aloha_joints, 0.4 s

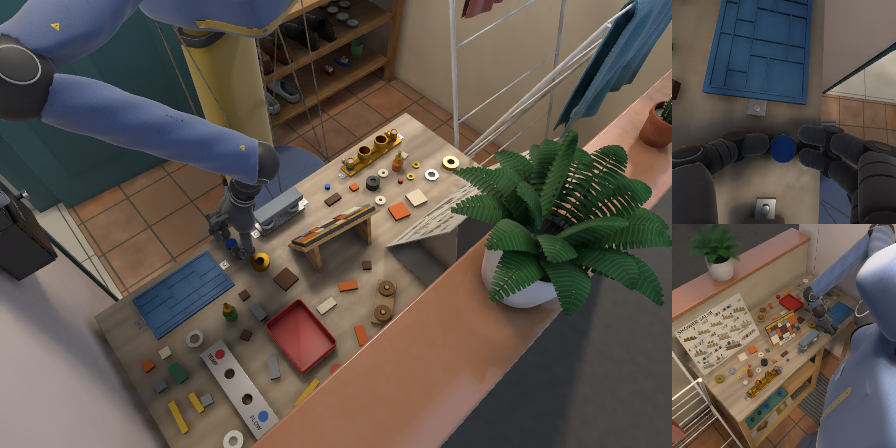R joints 32 91 -79 122 -72 -30 -31, 240 -672 14, -26 -29 -92, -89 43 12, 34, tips 0 -29 158, 15 25 159, -15 29 160. Torso joints 813. Base. Camera 722 -1111 1009, -19 51 -84, 93 36 1
[0.567, 1.583, -1.376, 2.136, -1.265, -0.528, -0.545, 0.22, 0.000, -0.029, 0.158, 0.015, 0.025, 0.159, -0.015, 0.029, 0.160, 0.813, 0.000, 0.000, 0.000]

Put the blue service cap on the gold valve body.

[0.585, 1.795, -1.503, 2.170, -0.752, -0.333, -0.923, 0.26, 0.000, -0.031, 0.159, 0.015, 0.030, 0.160, -0.015, 0.030, 0.160, 0.813, 0.000, 0.000, 0.001]
